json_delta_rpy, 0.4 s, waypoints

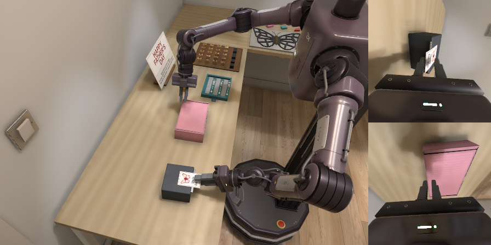R 554 -39 120, -1 31 -95, -100 -2 0, 10. L 412 353 82, 93 3 -37, 37 1 93, 24. Base. Camera 389 851 939, 12 -67 -74, -98 -20 2

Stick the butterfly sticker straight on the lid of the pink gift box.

{"right": {"position": {"x": 0.2, "y": 0.0, "z": -0.2}}, "left": {"position": {"x": -0.5, "y": -0.3, "z": -0.3}, "grip": 0.00}}
